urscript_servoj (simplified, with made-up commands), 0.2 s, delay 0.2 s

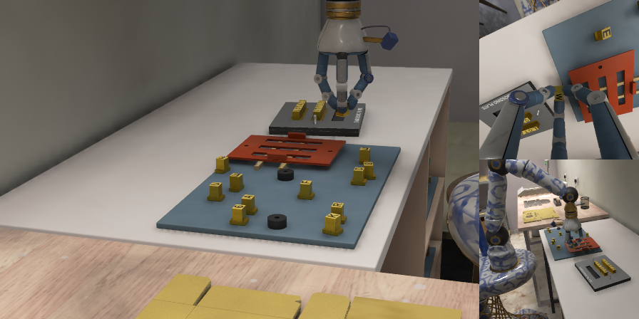R joints 5 9 -9 116 2 55 -55, 426 -84 82, 0 1 -100, 77 64 1, 12, tips 0 -15 146, 13 7 146, -10 6 145. Torso joints 462. Base. Camera 165 1185 395, 32 -90 -31, -94 -33 -3
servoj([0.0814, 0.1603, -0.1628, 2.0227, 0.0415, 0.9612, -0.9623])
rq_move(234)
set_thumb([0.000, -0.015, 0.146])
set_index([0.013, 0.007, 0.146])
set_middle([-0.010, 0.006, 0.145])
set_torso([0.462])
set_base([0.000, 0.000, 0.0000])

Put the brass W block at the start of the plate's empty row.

servoj([0.0836, 0.2849, -0.3559, 1.8694, 0.1187, 1.0085, -0.5465])
rq_move(255)
set_thumb([0.000, -0.006, 0.142])
set_index([0.005, -0.001, 0.141])
set_middle([-0.005, 0.002, 0.142])
set_base([0.000, 0.000, -0.0001])
